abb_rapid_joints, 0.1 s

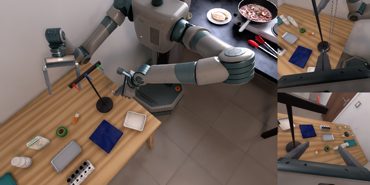R joints 62 12 -15 108 48 -112 156, 707 -101 262, 57 47 -68, 81 -45 37, 128. L joints -46 139 48 128 -84 28 23, 547 86 179, 31 -52 -79, -85 -52 0, 0. Torso joints 624. Camera 760 478 979, -32 -33 -89, -62 78 -7
T_ROB_R: MoveAbsJ [62.3,12.0,-14.7,108.3,48.5,-112.0,156.1], vmax, fine, tool0;
T_ROB_R: g_MoveTo 128.0;
T_ROB_L: MoveAbsJ [-45.5,139.4,48.3,128.3,-83.6,28.2,22.9], vmax, fine, tool0;
T_ROB_L: g_MoveTo 0.4;
Set_torso [623.8];

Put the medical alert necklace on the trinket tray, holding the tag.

T_ROB_R: MoveAbsJ [62.4,12.0,-14.8,108.2,48.5,-112.0,156.1], vmax, fine, tool0;
T_ROB_L: MoveAbsJ [-40.2,138.1,54.1,124.9,-69.1,36.1,15.3], vmax, fine, tool0;
T_ROB_L: g_MoveTo 0.0;
